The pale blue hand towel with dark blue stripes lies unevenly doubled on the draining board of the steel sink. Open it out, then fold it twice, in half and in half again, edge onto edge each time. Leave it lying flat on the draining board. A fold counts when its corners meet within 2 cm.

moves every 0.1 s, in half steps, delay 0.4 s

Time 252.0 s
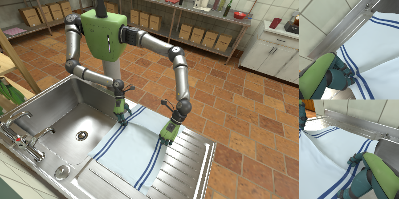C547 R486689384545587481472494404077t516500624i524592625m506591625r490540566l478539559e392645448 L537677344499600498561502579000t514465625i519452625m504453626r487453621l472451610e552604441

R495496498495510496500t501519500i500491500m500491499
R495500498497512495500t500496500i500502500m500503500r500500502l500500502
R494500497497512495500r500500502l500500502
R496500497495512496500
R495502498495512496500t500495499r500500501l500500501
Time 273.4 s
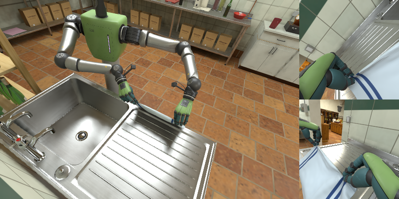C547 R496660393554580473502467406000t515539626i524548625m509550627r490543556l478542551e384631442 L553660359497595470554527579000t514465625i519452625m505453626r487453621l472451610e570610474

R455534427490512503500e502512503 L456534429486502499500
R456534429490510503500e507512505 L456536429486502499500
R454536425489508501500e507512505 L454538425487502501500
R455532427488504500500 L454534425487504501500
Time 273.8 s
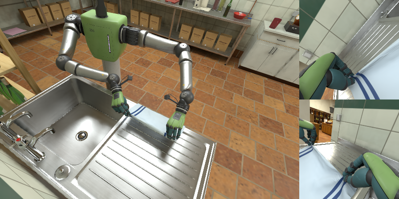C547 R486668376547580462494460408000t515539626i524548625m509550627r490543556l478542551e383636444 L543668342496592460556535575000t514465625i519452625m505453626r487453621l472451610e563607457

R455530427489496497500e506508503 L456532429486504499500
R455528427489490492500e506506503 L454530430486502499500
R460520436488486491500e510512506 L460524437487500501500
R467516450491486491500 L470518450490502499500
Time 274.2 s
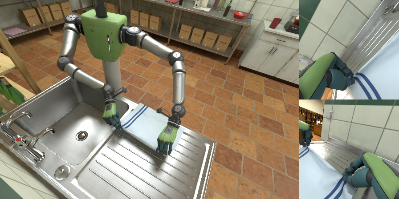C547 R475676359542578453488454412000t515539626i524548625m509550627r490543556l478542551e384639445 L532676325495587451558542570000t514465625i519452625m505453626r487453621l472451610e553615442

R477516467494490494500 L482516467493502499500
R489518484498496497500 L489516481496500500500
R496518493 L496516493
R499508498
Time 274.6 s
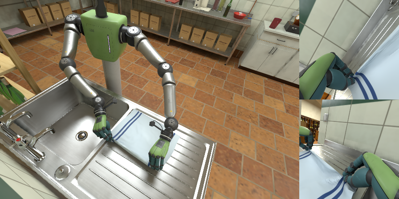C547 R466682343549571450491447416000t515539626i524548625m509550627r490543556l478542551e386641446 L523682309494582443559549564000t514465625i519452625m505453626r487453621l472451610e536627430

L500502500
hold
hold
Rt501520492i497493497m497491494 Lt503480493i501509497m500503498r500498501l500498500
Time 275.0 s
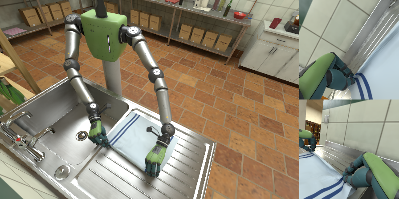C547 R463685338553569451493445417000t515539626i524548625m509550627r490543556l478542551e390644448 L520685304494580440560551562000t514465625i519452625m505453626r487453621l472451610e525632424

Rt501505497i500505501m498503498r500499504l501498502 Lt502494497i502496501m499491500r499488502l498491501
Rt500487499i501518502m499519499r500498508l501498506 Lt501510499i502480502m499480501r499478501l498479501
Rt500479499i500522500m500526500r500499506l501498507 Lt501517499i501475501m500477500r500476501l501474499
Rt500478500i500522499m499520499 Lt501519500i500481499m500485499r501486499
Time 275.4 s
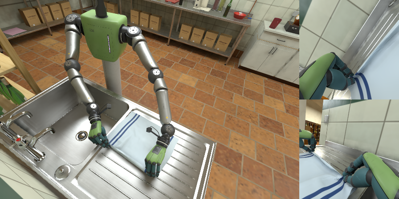C547 R463686338553569450493445417000t515539626i524548625m508550627r490543556l478542551e391644448 L520686304494580440560551562000t514465625i519452625m504453626r487453621l472451610e525632424

Rt500488500r500500502l500499503 Lt500510500i500487498m500489499r501491499l502491499
Ri500506500m499502499r500500502 Li500494499l501497500
Rr500500502l500500501
Rt499497500r500500502
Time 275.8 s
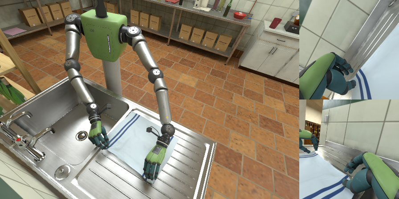C547 R463686338553569450493445417029t515525624i524566626m507571626r490541563l479540557e391644448 L520686304494580440560551562029t515476624i521433626m504432626r487430623l471428610e525632424

Rr500499501
R501490502t499496500 L500490500
R502468503 L502468503
R505448513501500502500t499499501 L502448512504498503500
R508444535506502503500t500501500 L503440530510496506500
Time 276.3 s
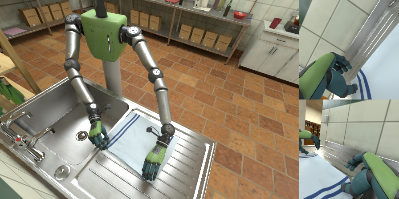C547 R463685338553569450493445417041t516519624i524576626m506576625r490541565l479539560e390644448 L520685304494580440560551562043t515482624i521424625m504424625r487424622l473422609e525632424

R511454556513502507500e437466485 L502448545517496511500
R510470572517502511500e446480493 L500466557524494514500
R513482580520502512500e458478494 L498480563528492517500
R512488583520502512500e469484497 L499484564529492518500
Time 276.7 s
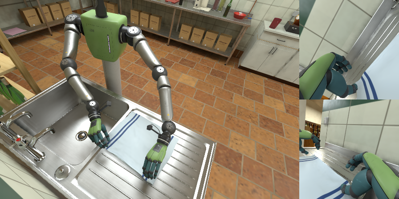C547 R464679339552569450493445417045t515516624i524576626m506576625r490540566l479539560e385641445 L520679305494580441559551563043t515482624i521424625m504424625r487424622l473422609e532627427

R512486583521500513500e477494499 L500484566529490518500
R513486580520500512500e487492498 L498484565529490518500
R514486582520502512500e495482496 L499484567529492518500
R514486582520502512500e502478495 L500486566529492518500e528468537
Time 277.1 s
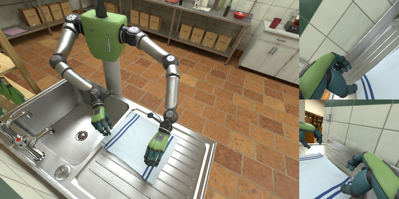C547 R466672355546578458495455411043t515517624i524576626m506576625r490540566l479539560e373635443 L520671318488588454551545574043t515482624i521424625m504424625r487424622l473422609e546613435

R514486579520502512500e506480494 L502486565529490518500e530482541
R514486579520502512500e512482493 L501486564530490517500e528490542
R515486576520502512500e517482493 L500486562528492517500e527498540
R512486571519504510500e519484494 L500488557525492516500e527508540
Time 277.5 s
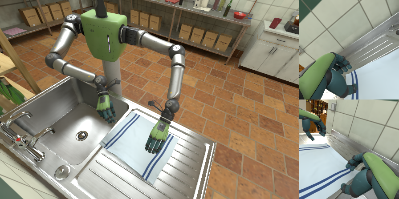C547 R468670374538587470498469405043t515517624i524576626m506576625r490540566l479539560e369632442 L519668333478594472539534585043t515482624i521424625m504424625r487424622l473422609e553600443

R512488562517504509500e519488496 L500490550524494514500e522516536
R510490547513502507500e516484496 L499492539518496513500e517516527
R508494530507500505500e510478494 L498496526511496508500e511512519
R502498512504500503500e505486497 L499496510e505506509
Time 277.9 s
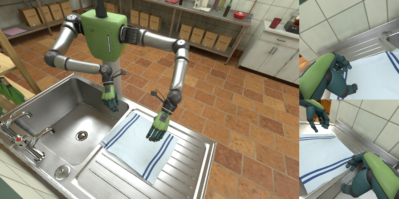C547 R470667392530594483499483401043t515517624i524576626m506576625r490540566l479539560e371628441 L519665348467594491529520594043t515482624i521424625m504424625r487424622l473422609e560598453

L501500502503500501500
L500500500
hold
Lt500501500i500498500
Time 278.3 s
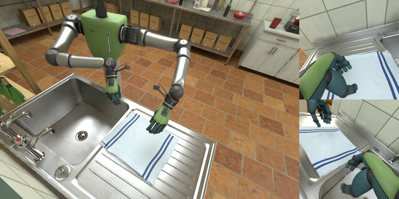C547 R471666403524597492498492400043t515517624i524576626m506576625r490540566l479539560e374625440 L519663358459591501524509597043t515482624i521424625m504424625r487424622l473422609e564601459

Lt500512501i500485499m500492500r500497500l500499500
Lt500531498i500469495m500475498r500483499l499491499
Lt500543489i500455486m500459491r500468495l498477493
Lt499537485m500461487r500459488l496463482
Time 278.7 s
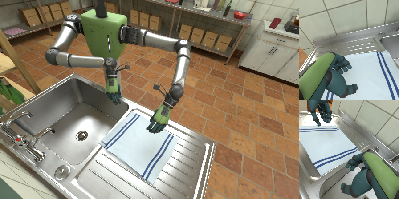C547 R471666404524597493498493400043t515517624i524576626m506576625r490540566l479539560e374624440 L519663358459591502524508597043t515482624i521424625m504424625r487424622l473422609e564601459

Lt498524485i500478487m500471485r500465485l497465477
Lt500512490l499478482
Lt501505494m501493495r500489493l500490490
hold
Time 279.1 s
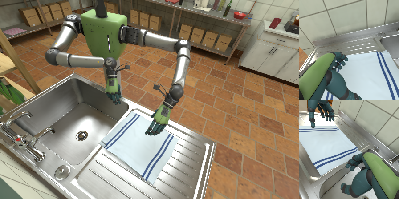C547 R471666404524597493498493400043t515517624i524576626m506576625r490540566l479539560e374624440 L519663358459591502524508597096t515519620i521384617m504391620r487399619l471405606e564601459

Lm500499500
L494496497497500502500l500499499
L485488490493502504500
L475480484488504507500
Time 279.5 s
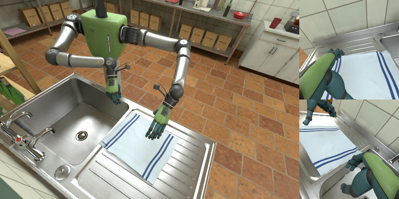C547 R471666404524597493498493400043t515517624i524576626m506576625r490540566l479539560e374624440 L519663358459591502524508597096t515536606i521371607m504370608r487370605l469376584e564601459

L465472478482502512500
L459464475478502514500
L455456468474500515500
L453450465470496517500
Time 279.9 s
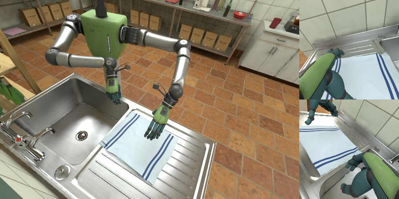C547 R471666404524597493498493400043t515517624i524576626m506576625r490540566l479539560e374624440 L516661357457590499524512596096t515536606i521370607m504370608r487369605l469375584e564601459

L452446463470494519500
L457444460471488518500
L466450459474482515500
L472456463476478514500
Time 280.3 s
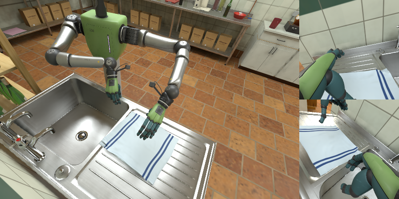C547 R471666404524597493498493400043t515517624i524576626m506576625r490540566l479539560e374624440 L507652349448584484523532592096t515536606i521370607m504370608r487369605l469375583e563602457

L483468466484474511500
L490482469493470508500e492510486
L495498475502468503500e492520486
L503526480514462497500e489530484
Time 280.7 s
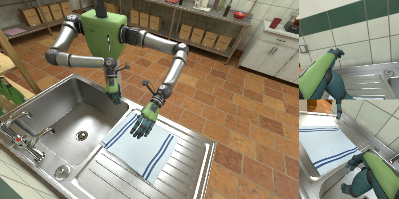C547 R471666404524597493498493400043t515517624i524576626m506576625r490540566l479539560e374624440 L498640340441571461508553584096t515536606i521370607m504370608r487369605l469375583e562604454

L507544487521464488500e488532482
L512554493524468482500e484534479
L520558496527468478500e481536478
L524560502529472477500e479538479
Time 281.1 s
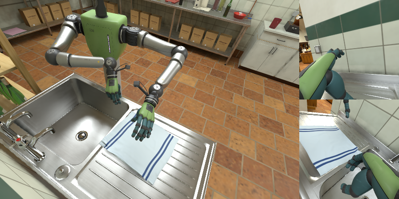C547 R471666404524597493498493400043t515517624i524576626m506576625r490540566l479539560e374624440 L496638333450567446486556582096t515536606i521370607m504370608r487369605l469375583e560608451

L526562513533474477500e481540483
L527562524535478481500e481542486
L523560533534482483500e483540491
L521560538535486485500e484538493
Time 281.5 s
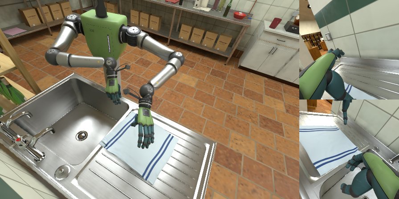C547 R471666404524597493498493400043t515517624i524576626m506576625r490540566l479539560e374624440 L500650331473582450472543586096t515536606i521370607m504370608r487369605l469375583e556615447

L518552540534490488500e486534496
L515546540531492490500e487532498
L511536535526494493500e490526499
L508530530522496495500e493520499
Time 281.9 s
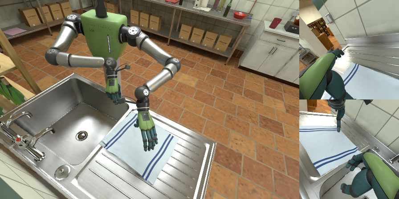C547 R471666404524597493498493400043t515517624i524576626m506576625r490540566l479539560e374624440 L507664338492595471463524590096t515536606i521370607m504370608r487369605l469375583e553624444

L507520521516498496500e496514500
L505510513510500497500e497508499
L501504506504500500500
hold
